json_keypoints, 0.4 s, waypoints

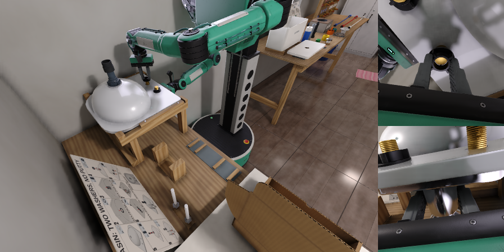R 513 -126 175, 99 9 12, 9 -100 -1, 44. L 506 -178 268, 0 0 -100, 76 -65 0, 26. Base. Camera 879 667 751, -43 -56 -70, -76 65 -5
{"right": {"points": [394.5, -136.1, 160.8, 510.4, -93.9, 175.4, 516.0, -157.8, 174.9]}, "left": {"points": [506.5, -177.7, 387.7, 523.4, -192.9, 267.6, 488.5, -163.0, 267.7]}, "base": [0.0, 0.0, 0.000]}

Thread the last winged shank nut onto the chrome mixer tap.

{"right": {"points": [394.9, -135.3, 163.4, 511.9, -103.7, 178.6, 515.4, -148.4, 178.3]}, "left": {"points": [505.7, -177.6, 385.4, 504.7, -197.7, 265.4, 506.7, -157.2, 265.4]}, "base": [0.0, -0.1, 0.000]}
